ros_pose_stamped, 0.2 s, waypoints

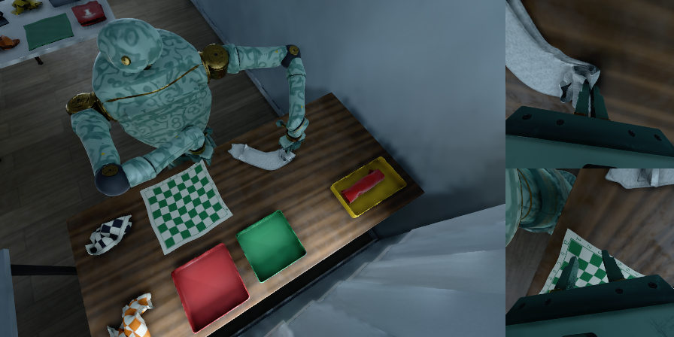R 309 31 98, -1 0 -100, 71 70 0, 44. L 426 418 34, 1 -4 -100, -1 100 -4, 6. Base. Camera 814 -3 1005, -37 21 -91, 50 87 0
right_pose: {position: {x: 0.3090, y: 0.0309, z: 0.0978}, orientation: {x: -0.385, y: -0.923, z: 0.000, w: 0.006}}
right_gripper: {position: 0.0435}
left_pose: {position: {x: 0.4259, y: 0.4177, z: 0.0344}, orientation: {x: -0.004, y: 1.000, z: -0.020, w: 0.003}}
left_gripper: {position: 0.0057}
base: {forward: 0.0000, left: 0.0000, turn_left: 0.000}

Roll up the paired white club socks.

right_pose: {position: {x: 0.3088, y: 0.0307, z: 0.0980}, orientation: {x: -0.385, y: -0.923, z: 0.000, w: 0.006}}
right_gripper: {position: 0.0432}
left_pose: {position: {x: 0.4262, y: 0.4114, z: 0.0504}, orientation: {x: -0.004, y: 0.999, z: 0.041, w: 0.002}}
left_gripper: {position: 0.0061}
base: {forward: -0.0001, left: -0.0001, turn_left: 0.000}
